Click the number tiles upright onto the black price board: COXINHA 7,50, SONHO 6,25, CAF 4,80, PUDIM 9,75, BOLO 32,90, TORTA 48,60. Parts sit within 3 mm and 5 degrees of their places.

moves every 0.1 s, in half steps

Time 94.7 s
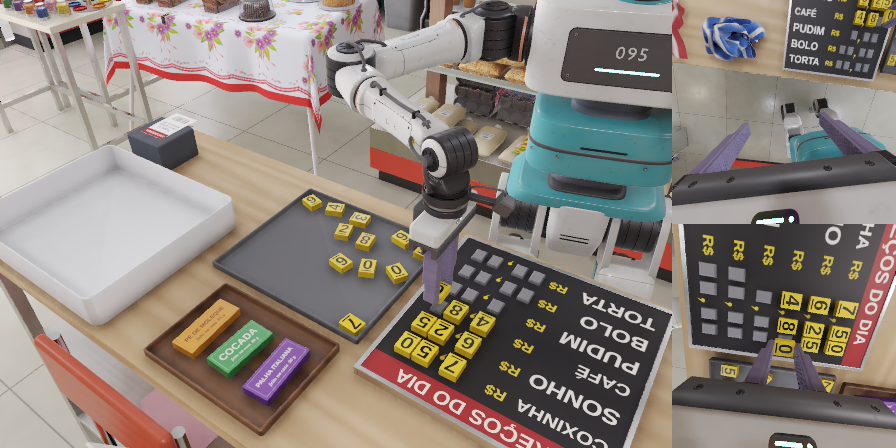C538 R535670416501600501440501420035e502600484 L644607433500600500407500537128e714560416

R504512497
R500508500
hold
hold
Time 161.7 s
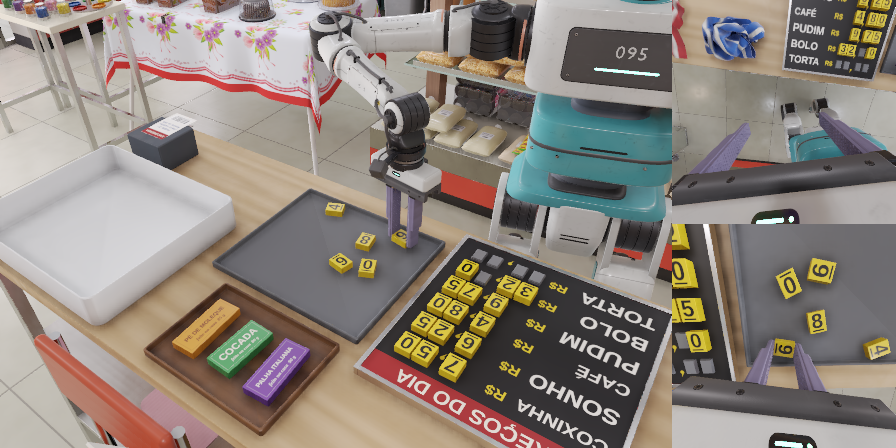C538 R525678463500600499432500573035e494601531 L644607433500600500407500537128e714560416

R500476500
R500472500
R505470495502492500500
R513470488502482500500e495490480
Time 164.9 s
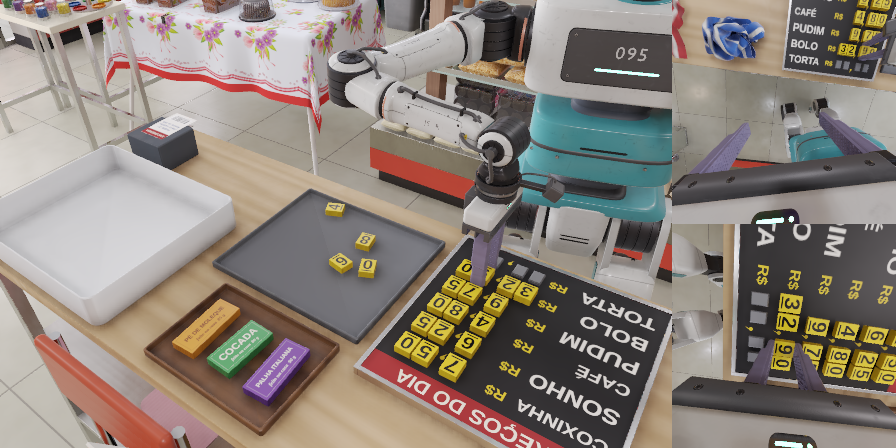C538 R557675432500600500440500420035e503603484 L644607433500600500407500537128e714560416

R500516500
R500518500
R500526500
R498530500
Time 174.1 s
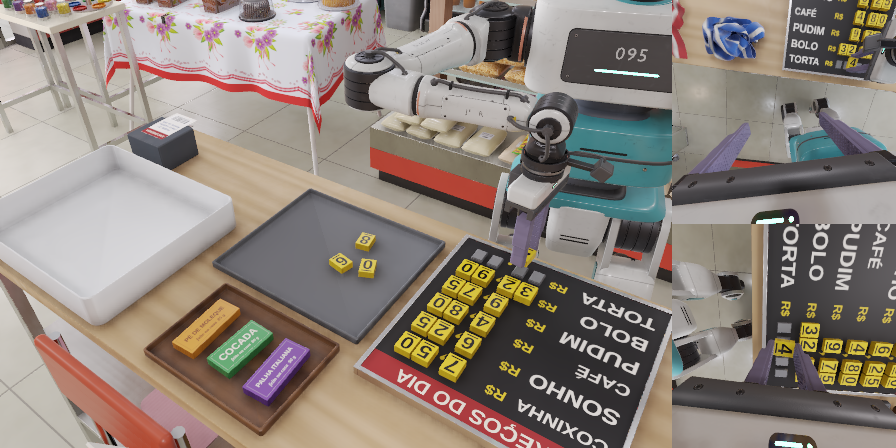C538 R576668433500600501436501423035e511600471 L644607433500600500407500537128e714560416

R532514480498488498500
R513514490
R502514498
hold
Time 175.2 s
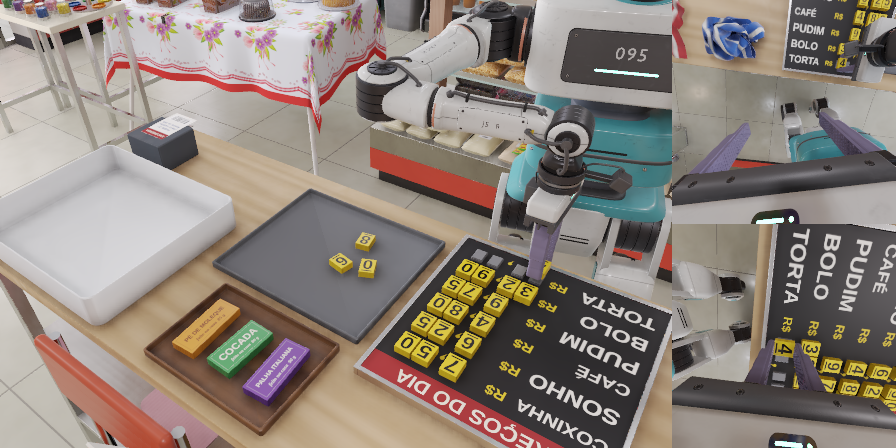C538 R580672431500600500440501420035e514602467 L644607433500600500407500537128e714560416

R500516500
R500520500
R500518500
R498516500
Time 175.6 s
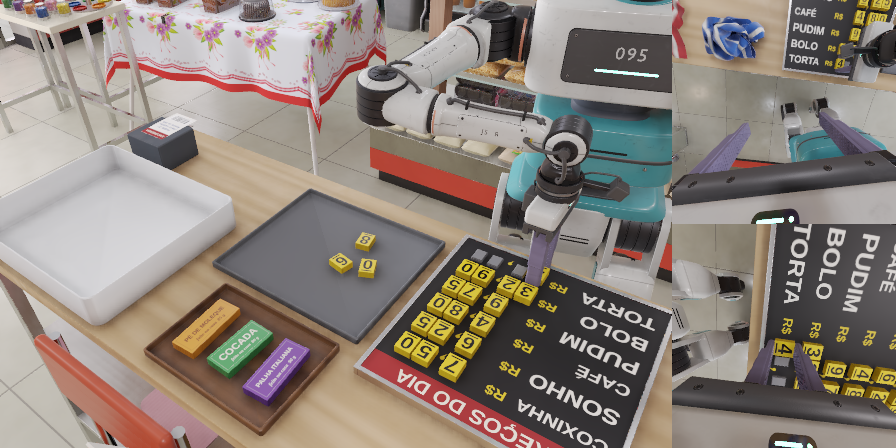C538 R580676430500600500440501420035e515604467 L644607433500600500407500537128e714560416

R498516500
R500518500e500502500
R500526502
R500530502
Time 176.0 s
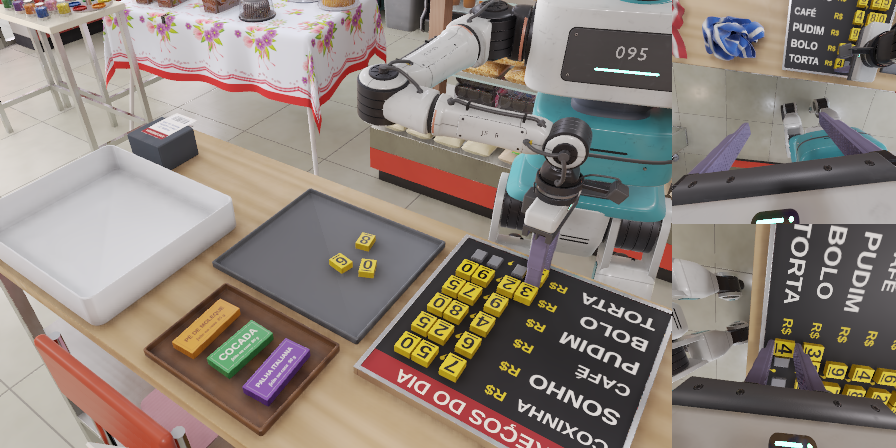C538 R580676431500600500440500420035e515604467 L644607434500600500407500537128e714560416

R500532500
R500534500
R498532500
R498522502
R500512502
R500504500
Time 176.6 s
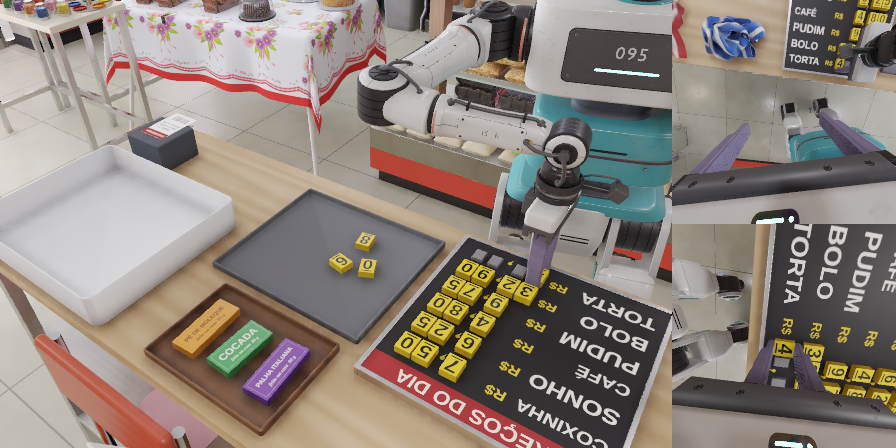C538 R580676431500600500440500420035e515604467 L644607433500600500407500537128e714560416

R500498500
R500496500
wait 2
R500498500500500500510
R500500500500500500506
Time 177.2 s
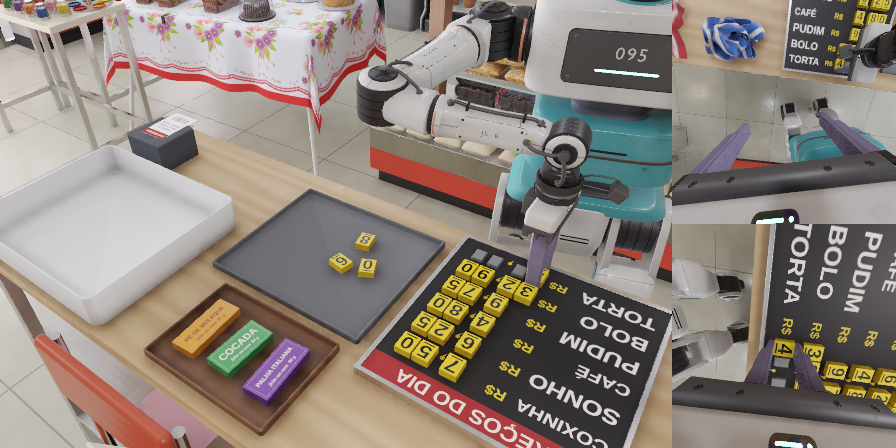C538 R580676431500600500440500420035e515604467 L644607433500600500407500537128e714560416

hold
hold
hold
hold
hold
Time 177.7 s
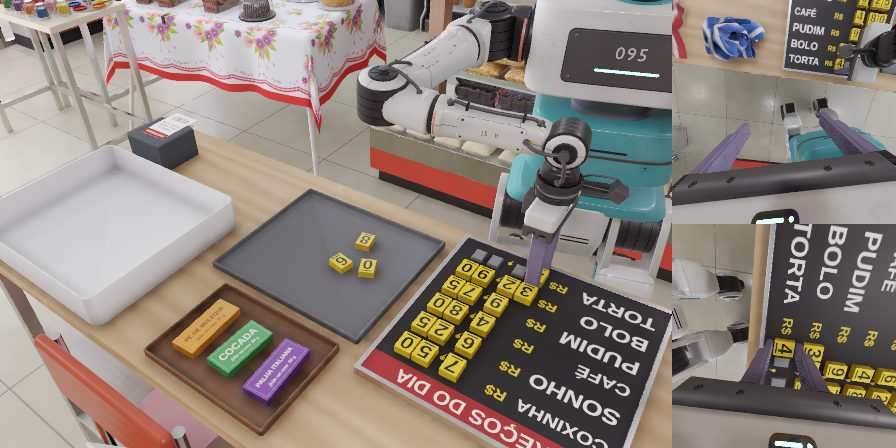C538 R580676431500600500440500420041e515604467 L644607433500600500407500537128e714560416

R500492500
R500482500
R500474500
R498472502500500500503
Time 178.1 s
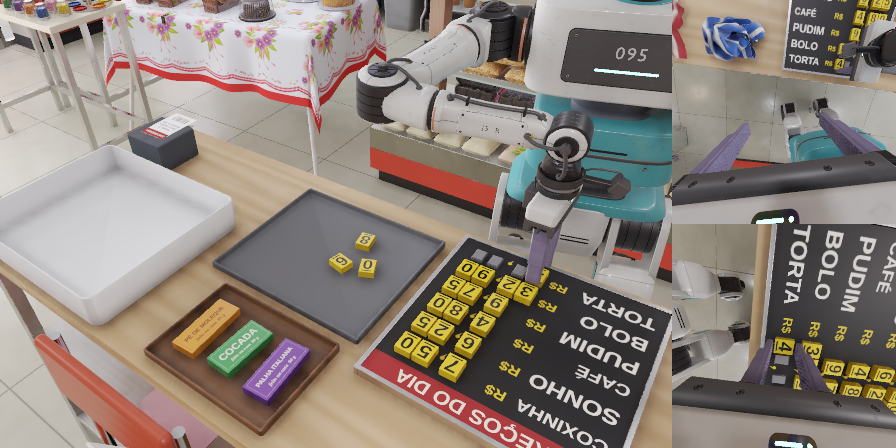C538 R580673430500600500440500420041e515602467 L644607433500600500407500537128e714560416

R487478506
R473484512500498500500
R448488521500496500500
R426490532500494500500
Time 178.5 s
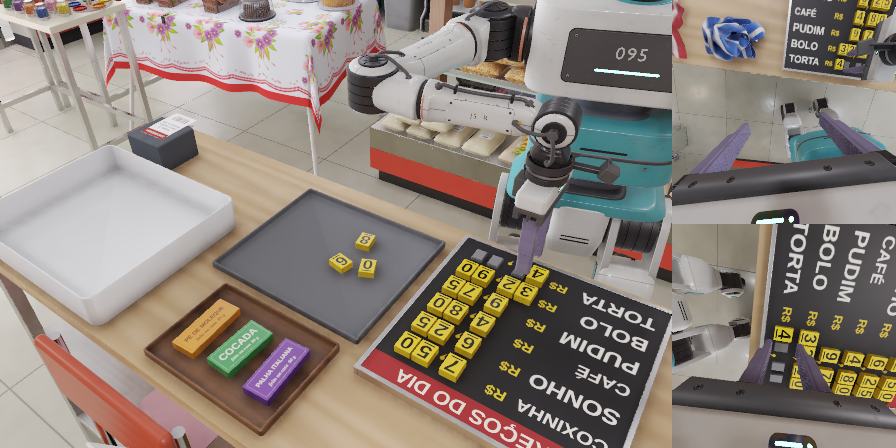C538 R574669433500600500441500419044e510600473 L644607433500600500407500537128e714560416

R407494541500492500500e444490589
R395496545500492500500e444488605
R389498547500492500500
R389500547502492502500
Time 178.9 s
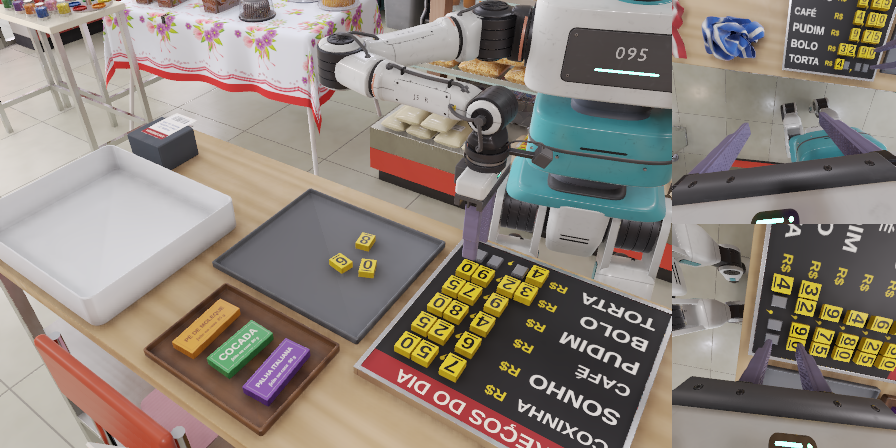C538 R551668443501600499446500416044e497599496 L644607433500600500407500537128e714560416

R391500545502492502500
R391502547500492502500
R389502547500492502500
R391504545500492502500
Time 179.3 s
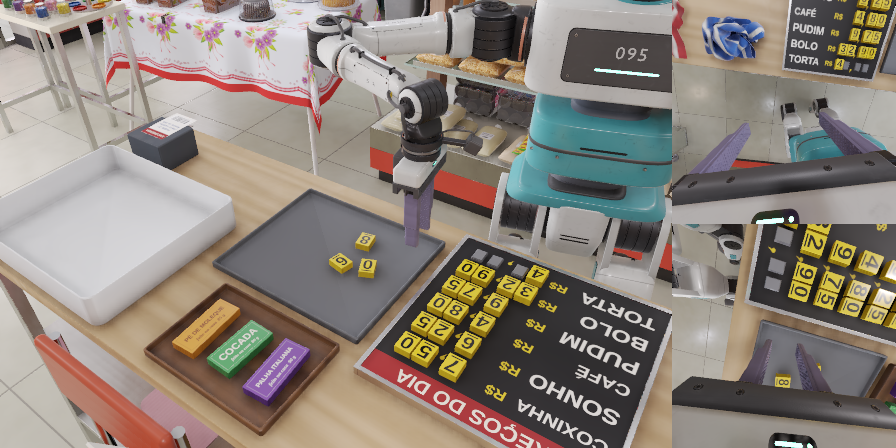C538 R527668453501600500451500413044e493599521 L644607433500600500407500537128e714560416

R403508542500492502500
R416510536500494502500
R441512524500496500500
R466514515500496500500
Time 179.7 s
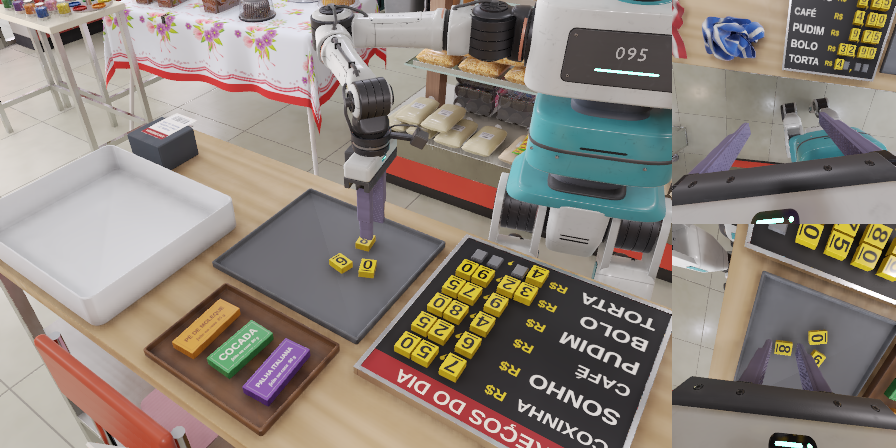C538 R509670461501600499456500410044e495599535 L644607433500600500407500537128e714560416

R485514506
R494512501
R500508500
hold
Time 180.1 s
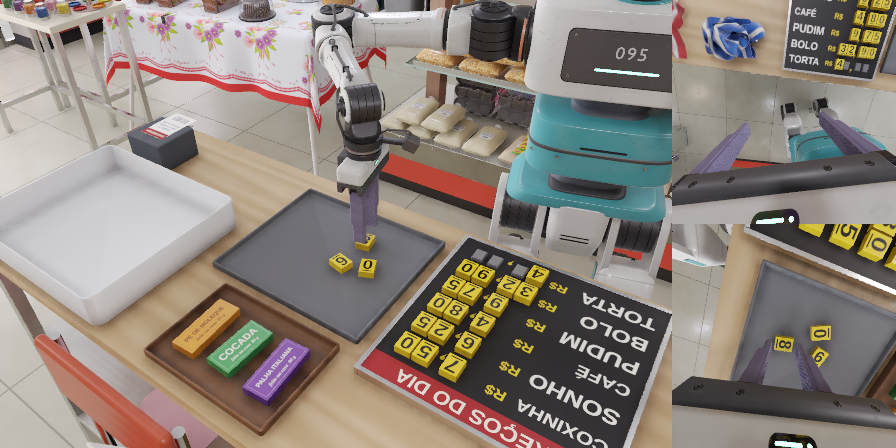C538 R507672462501600500457500410044e495599536 L644607433500600500407500537128e714560416

hold
hold
hold
R500508500
R498518500
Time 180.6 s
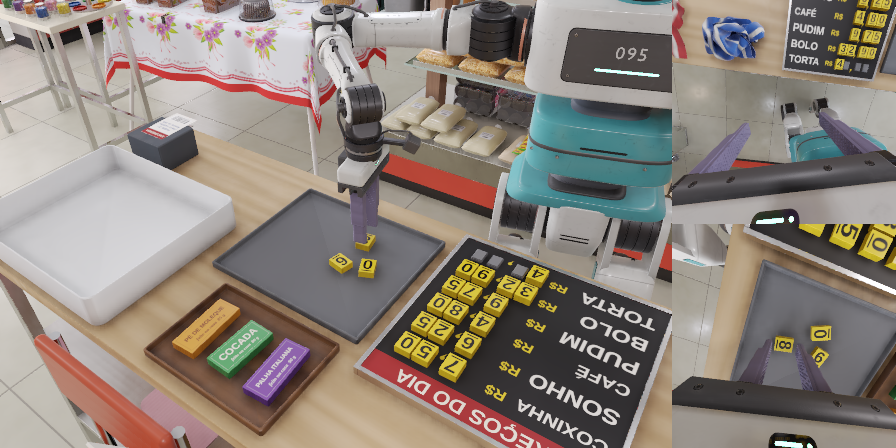C538 R507673462501600500457500410044e495600536 L644607433500600500407500537128e714560416

R498524500
R500526500500502500500
R500520502
R500512500
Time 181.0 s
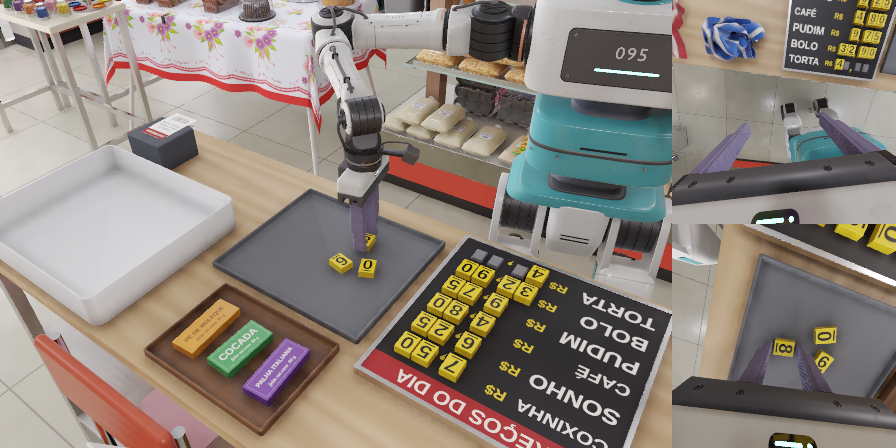C538 R507678462501600500456500410044e495600536 L644607433500600500407500537128e714560416

R500506500
hold
hold
R500500500500500500481
hold
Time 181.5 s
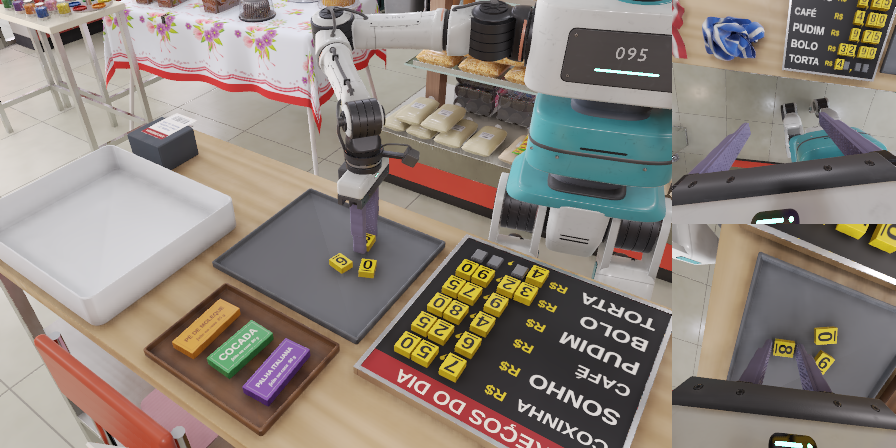C538 R506679462500600500456500410044e495600536 L644607433500600500407500537128e714560416

hold
hold
hold
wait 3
R500492500
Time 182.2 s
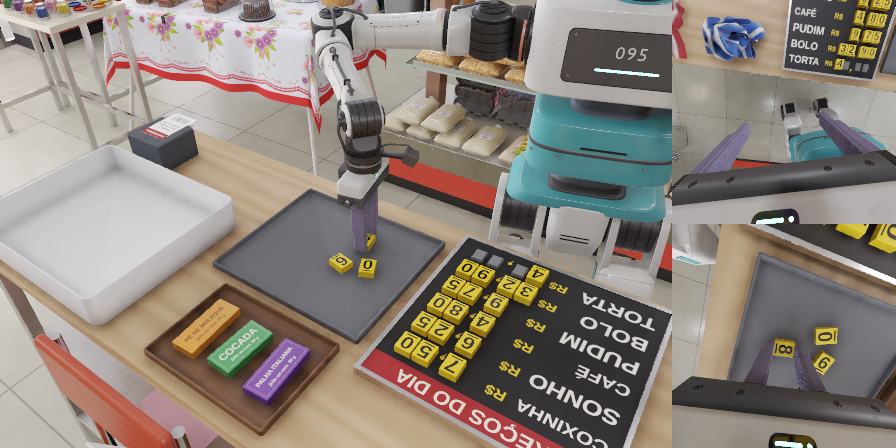C538 R506679462500600500456500410035e495600536 L644607433500600500407500537128e714560416

R500482500
R500474500
R502472500
R510470497
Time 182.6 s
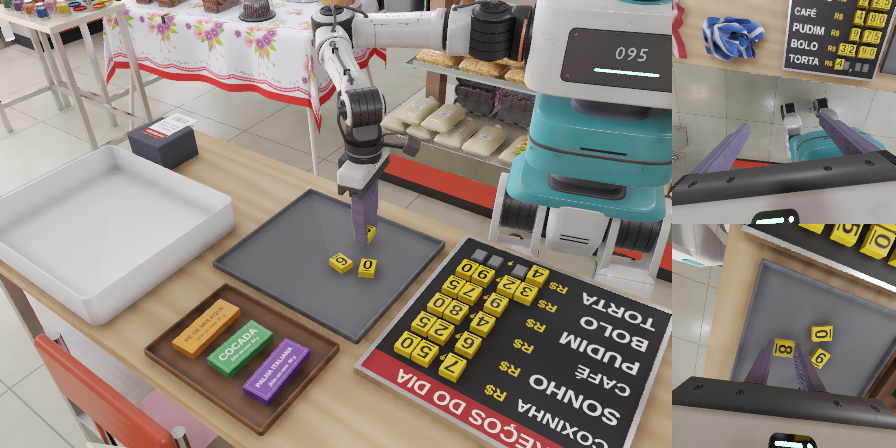C538 R507674462500600500456500410035e495600536 L644607433500600500407500537128e714560416

R523470491
R548474481502504500500e492494469
R571478470502506500500e491494449
R586484464500506500500e491496435
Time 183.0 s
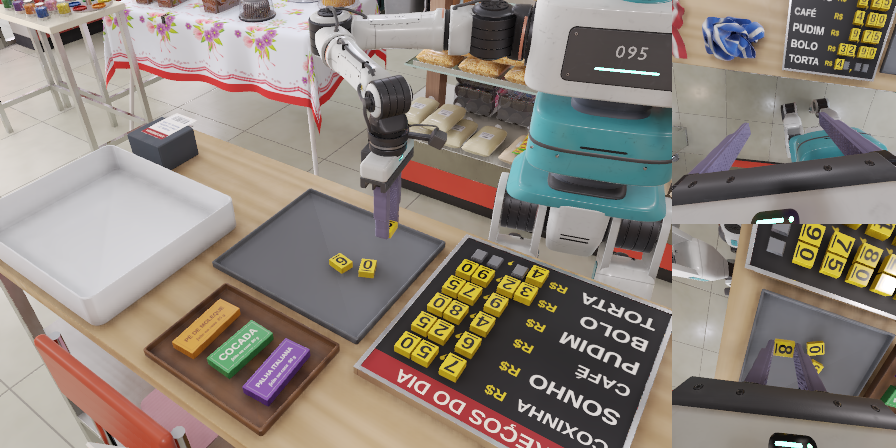C538 R519667457500600500453500412035e494599530 L644607433500600500407500537128e714559416

R596492463500508500500e495498420
R601496460500508500500e500498409
R601498460500508498500e507500404
R601500460500508498500e514500399
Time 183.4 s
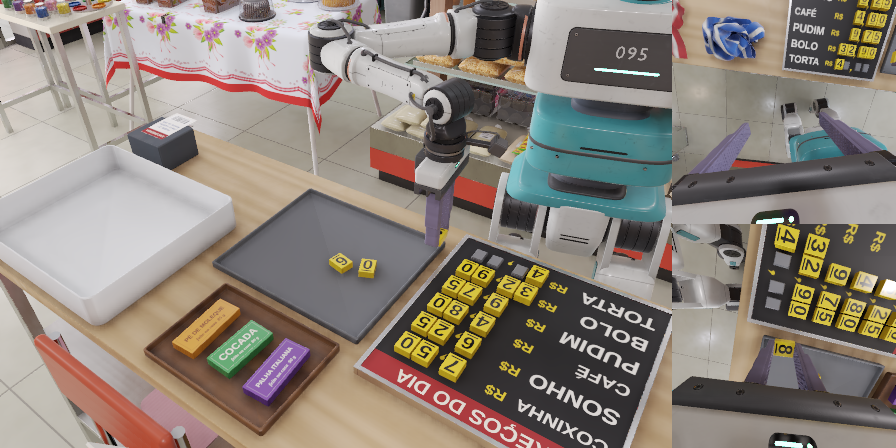C538 R541667448500600500448500415035e494598510 L644607433500600500407500537128e714560416

R601500460500508498500
R601502458500508498500
R599504460500508498500
R590506463498508498500
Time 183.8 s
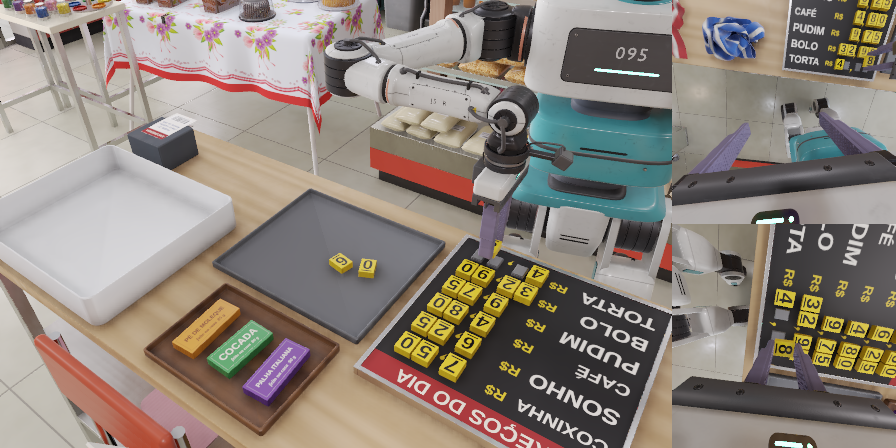C538 R564667439500600501443501418035e502599486 L644607433500600500407500537128e714560416

R577510469498508498500
R554512479e535502449
R533514487500502500500
R513514494
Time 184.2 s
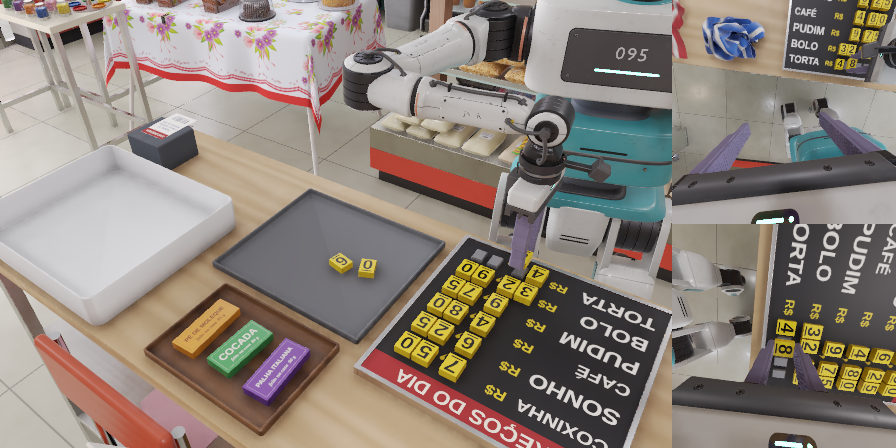C538 R574670435500600500440500420035e509600473 L644607433500600500407500537128e714560416

R504512497
R500508500
hold
hold
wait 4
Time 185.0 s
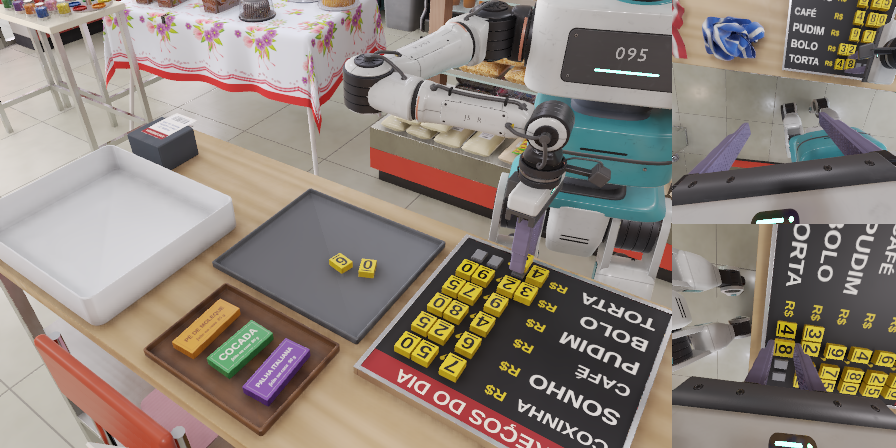C538 R574671435500600500440500420035e509601473 L644607433500600500407500537128e714560416

R500508500
R500516500
R500518502
R500518500
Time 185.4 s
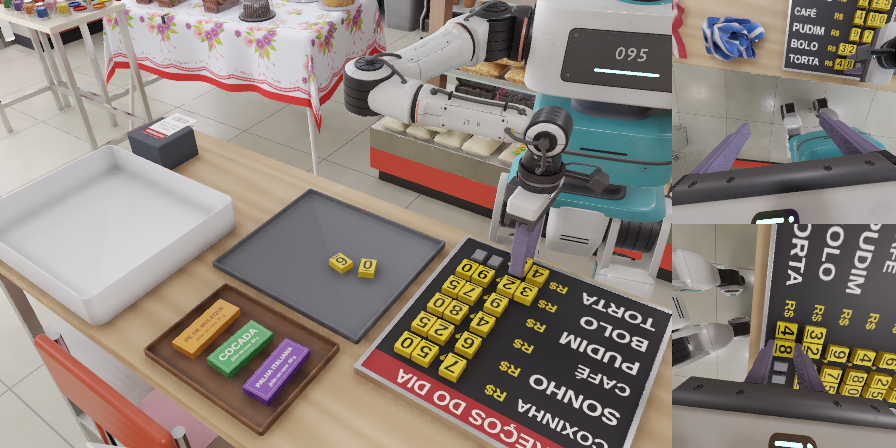C538 R574674435500600500440500420035e509603473 L644607433500600500407500537128e714560416

R500518500
R500516500
R500516500
R500524500
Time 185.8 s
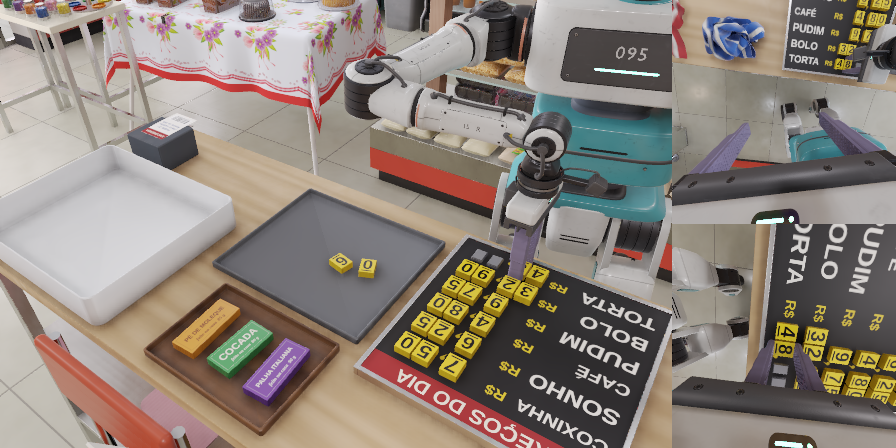C538 R574676435500600500440500420035e510604473 L644607433500600500407500537128e714560416

R500530500
R498532500
hold
R498530500
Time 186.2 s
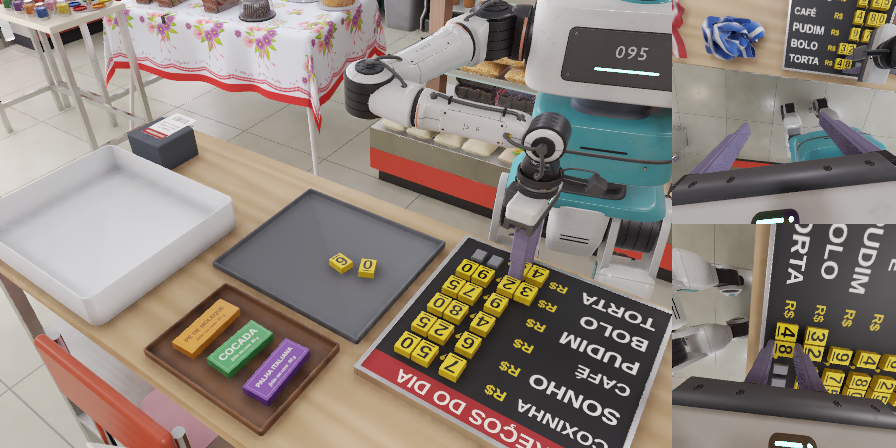C538 R574676435500600500440500420035e509604473 L644607434500600500407500537128e714560416

R498522500
R498510500
R500504500
R500498500
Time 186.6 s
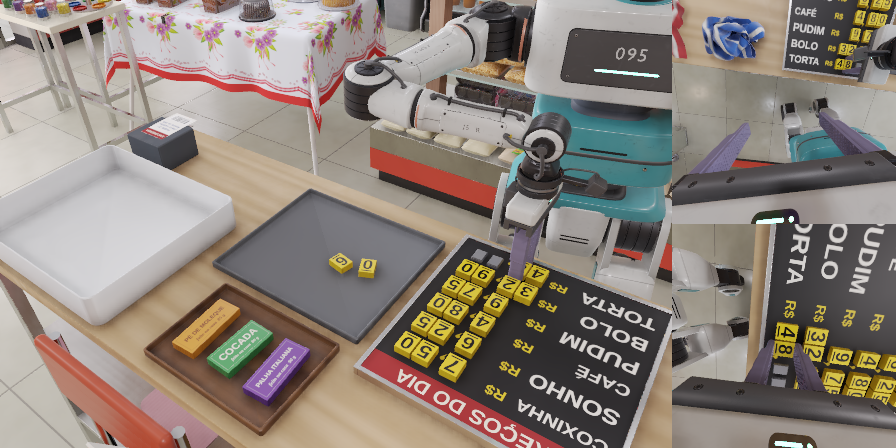C538 R574676435500600500440500420035e509604473 L644607433500600500407500537128e714560416

R500496500
hold
hold
R500498500500500500510
R500500500500500500506
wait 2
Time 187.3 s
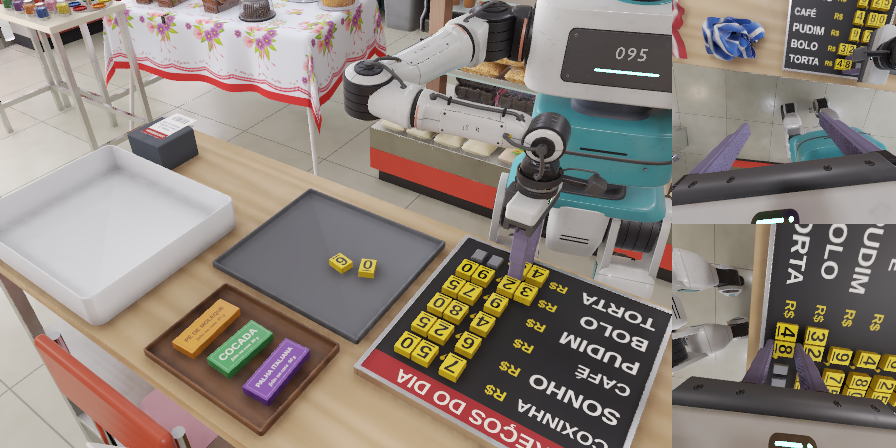C538 R574676435500600500440500420045e509604473 L644607433500600500407500537128e714560416

hold
hold
hold
hold
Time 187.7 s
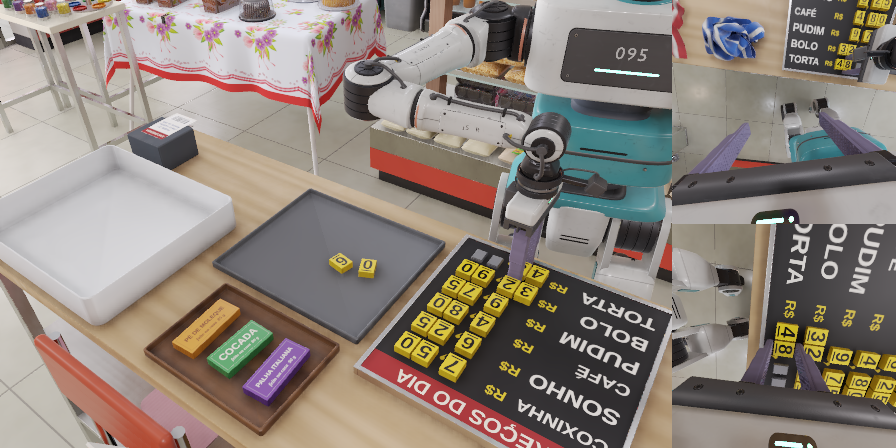C538 R574676435500600500440500420041e509604473 L644607433500600500407500537128e714560416

hold
hold
R500492500
R500482500
R500474500
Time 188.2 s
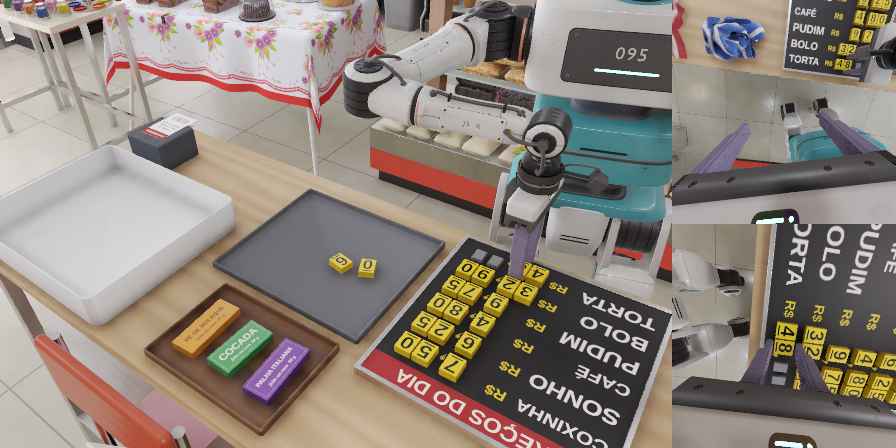C538 R574674435500600500440500420041e509603473 L644607433500600500407500537128e714560416

R496472501500500500503
R486478502500494500500
R473484506500486500500
R445488510500474500500
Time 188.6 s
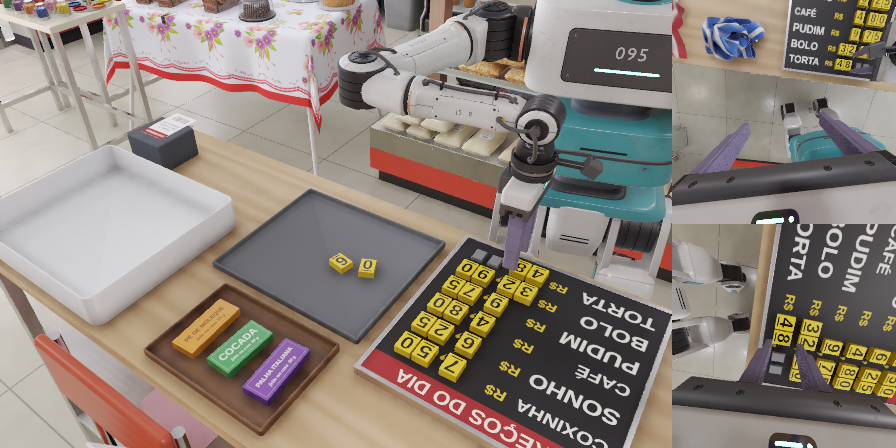C538 R570669436500600500446500416044e507601476 L644607433500600500407500537128e714560416

R417490511500462500500e461486566
R397494516502450500500e455484583
R387496517500444500500
R381498516500442500500
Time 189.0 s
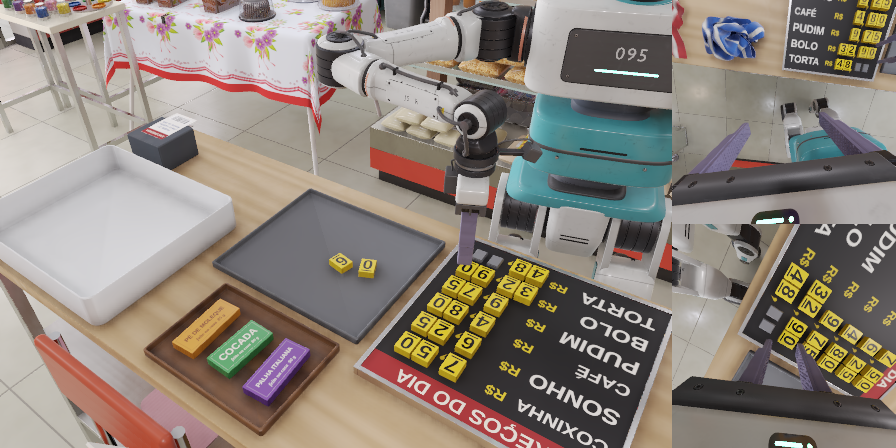C538 R546668439501600500482500402044e498599494 L644607433500600500407500537128e714560416

R379500519500440502500
R381500518500440502500
R381500518500440502500
R381502518500440502500
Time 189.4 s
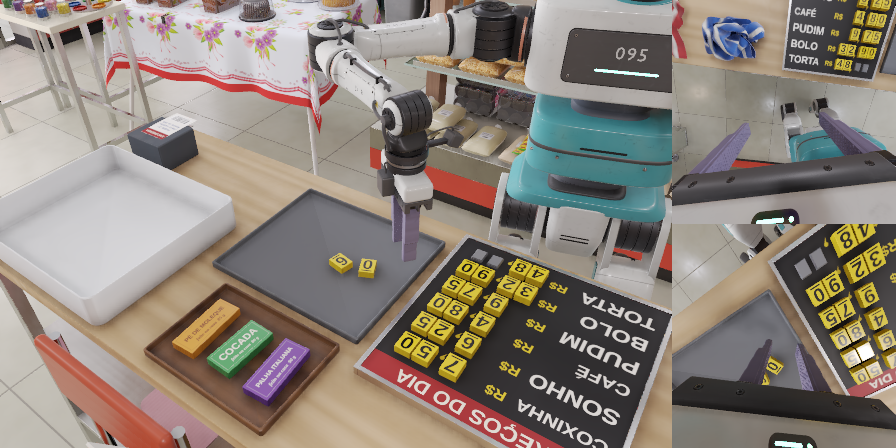C538 R520668443501600500527500404044e494599512 L644607433500600500407500537128e714560416

R381504518500442502500
R393508515500448502500e497496539
R409510513498454502500e500494526
R437512509498466502500
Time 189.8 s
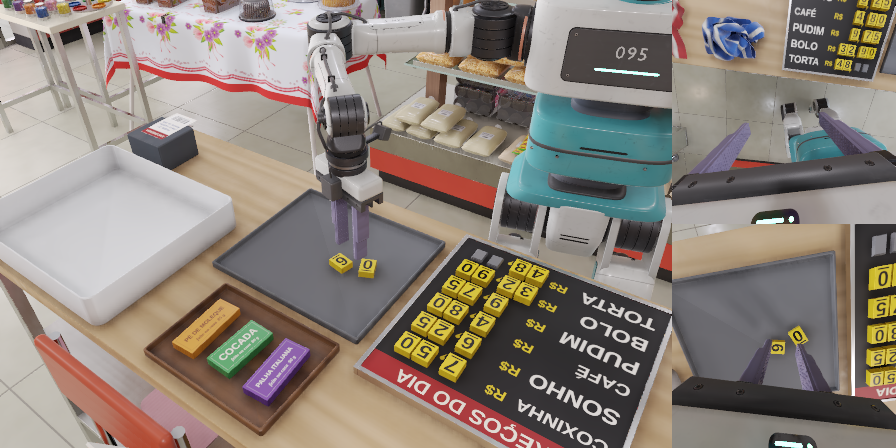C538 R497669447500600500560500420044e493599521 L644607433500600500407500537128e714560416

R462514505500480500500
R482514502500490500500
R496514501
R500508500500500502500
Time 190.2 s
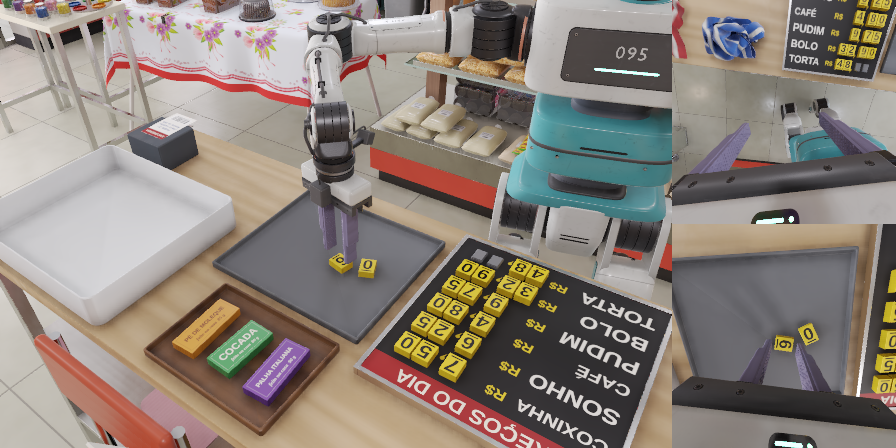C538 R494672447501600500565500424044e493599522 L644607433500600500407500537128e714560416

hold
hold
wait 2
R500508498
R500518498
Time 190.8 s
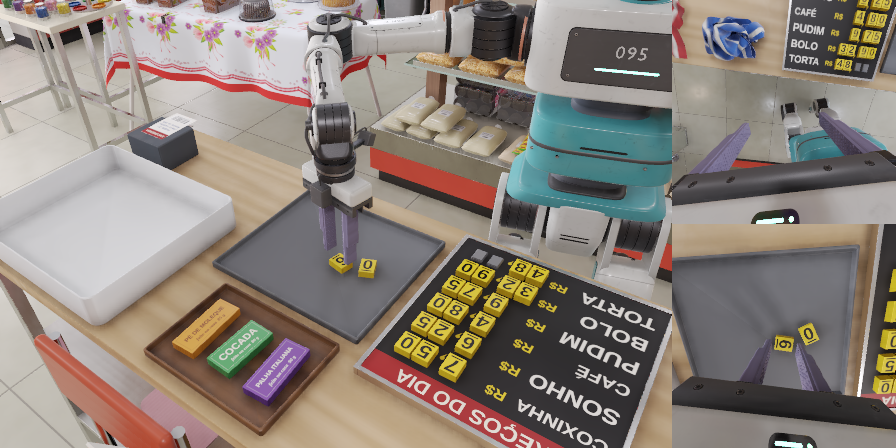C538 R494673447500600500565500424044e493600522 L644607433500600500407500537128e714560416

R500524500
R500526500
R500520500
R500512500
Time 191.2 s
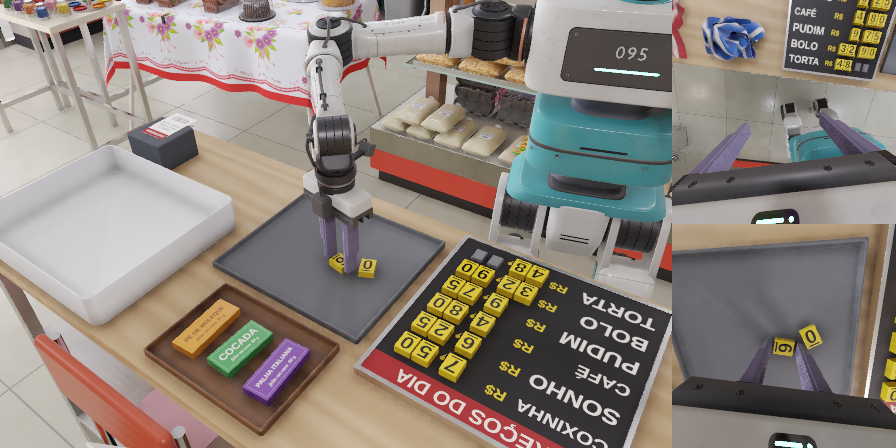C538 R494678447500600501565500424044e493601521 L644607433500600500407500537128e714560416

R500506500
hold
hold
R500500500500500500481
hold
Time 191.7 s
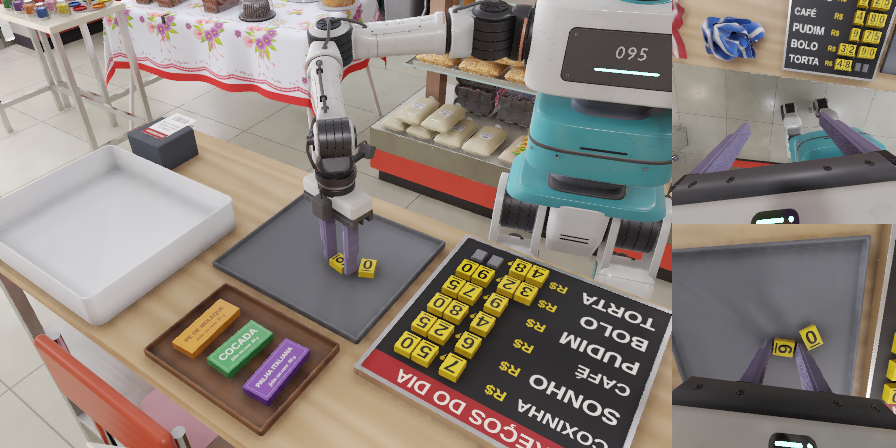C538 R494679447500600500565500424044e493601521 L644607433500600500407500537128e714560416

hold
hold
hold
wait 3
R500490500
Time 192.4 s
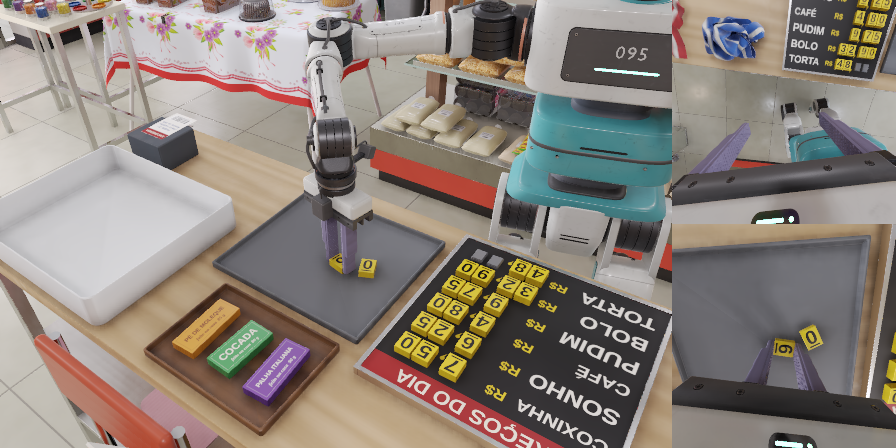C538 R494679447500600501565500424035e493601521 L644607433500600500407500537128e714560416

R500482500
R500476500
R502472500500502500500
R514470500500508500500
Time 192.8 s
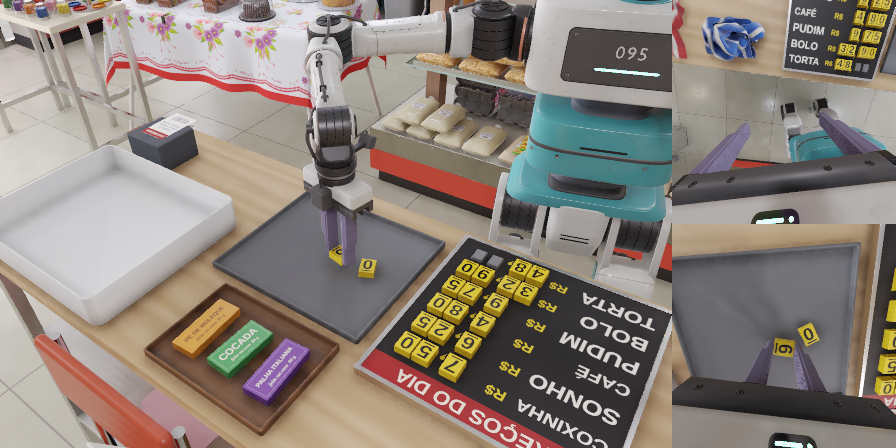C538 R494674447500600500565500424035e493600522 L644607433500600500407500537128e714560416

R530470498500516500500
R558474496500532500500
R588478494500548500500
R608484491502558500500e500494468
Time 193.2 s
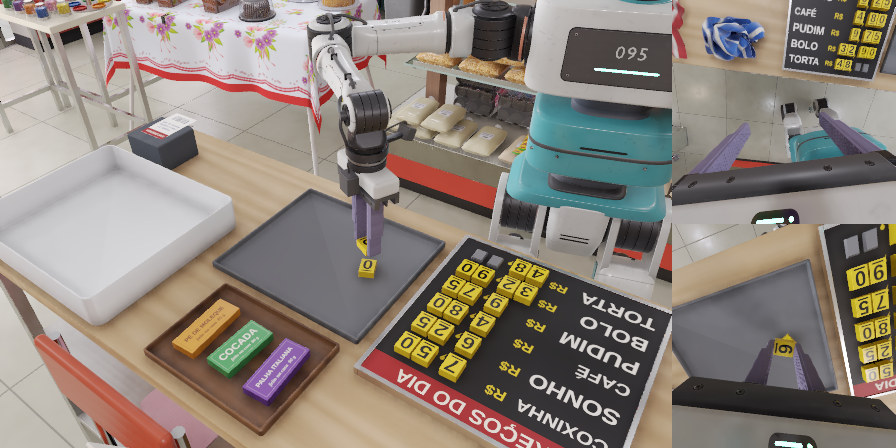C538 R510667446499600500540500408035e493599520 L644607433500600500407500537128e714560416

R622490491502566498500e500494456
R626496491500570498500e502496443
R626500491500572498500e509500432
R628502491500572498500e513500421
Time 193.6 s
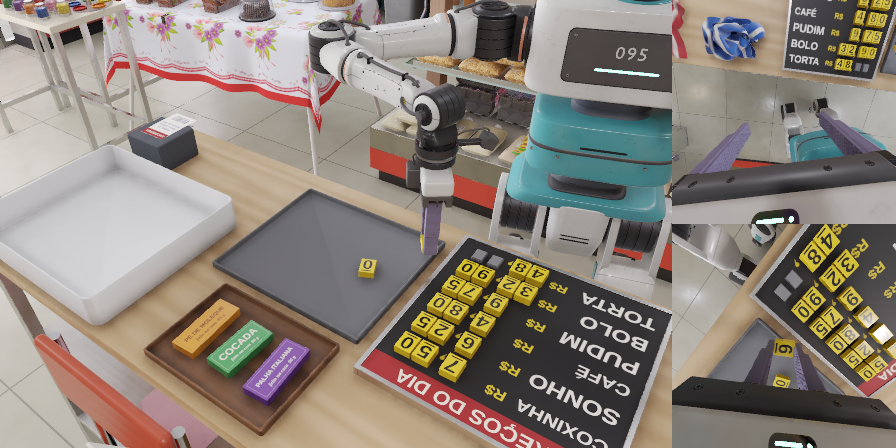C538 R534667444499600500494500400035e494598508 L644607433500600500407500537128e714560416

R626504493500570498500
R614506492500564498500
R596510493502554498500
R568512495502540498500
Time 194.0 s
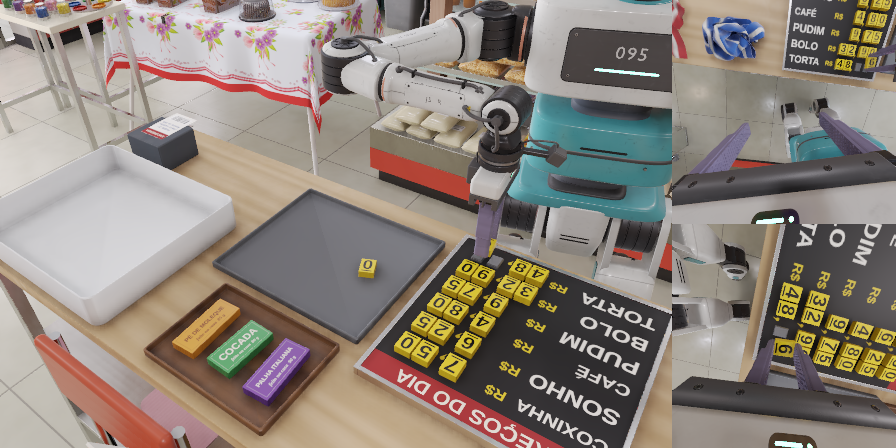C538 R561668442500600501447500416035e500599489 L644607433500600500407500537128e714560416

R540514497500524498500
R518516500500512498500
R504514499
hold
